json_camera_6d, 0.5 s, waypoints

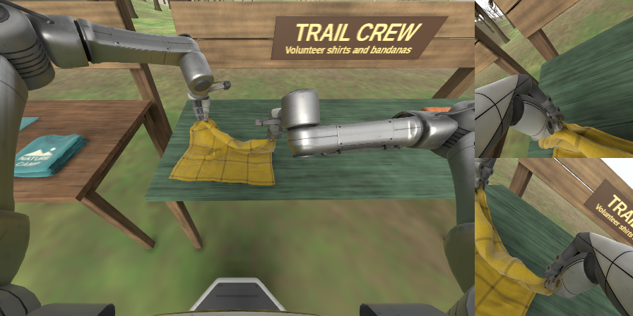R 126 -78 583, 0 57 82, 3 -82 57, 0, tips 17 43 134, 26 54 136, 7 52 135, -11 51 132. L -133 -168 664, 0 69 72, 35 68 -65, 0, tips 18 -45 134, 26 -56 136, 5 -54 135, -11 -51 132. Base. Head 0 46. Camera 1321, 0 -69 -72
{"right": {"position": [0.126, -0.078, 0.583], "rotation": [-1.000, -0.023, 0.021, 0.031, -0.821, 0.571], "gripper": 0.000, "thumb": [0.017, 0.043, 0.134], "index": [0.026, 0.054, 0.136], "middle": [0.007, 0.052, 0.135], "ring": [-0.011, 0.051, 0.132]}, "left": {"position": [-0.133, -0.168, 0.664], "rotation": [0.936, -0.254, 0.245, 0.353, 0.676, -0.647], "gripper": 0.000, "thumb": [0.018, -0.045, 0.134], "index": [0.026, -0.056, 0.136], "middle": [0.005, -0.054, 0.135], "ring": [-0.011, -0.051, 0.132]}, "base": [0.000, 0.000, 0.000], "head": [0.000, 0.803]}

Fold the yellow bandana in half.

{"right": {"position": [0.126, -0.111, 0.552], "rotation": [-0.999, -0.023, 0.022, 0.032, -0.820, 0.572], "gripper": 0.000, "thumb": [0.022, 0.081, 0.114], "index": [0.019, 0.032, 0.125], "middle": [0.005, 0.041, 0.129], "ring": [-0.011, 0.051, 0.132]}, "left": {"position": [-0.153, -0.178, 0.621], "rotation": [0.910, -0.299, 0.286, 0.414, 0.656, -0.631], "gripper": 0.000, "thumb": [0.022, -0.081, 0.114], "index": [0.019, -0.032, 0.125], "middle": [0.005, -0.044, 0.129], "ring": [-0.011, -0.051, 0.132]}, "base": [0.000, 0.000, 0.000], "head": [0.000, 0.818]}
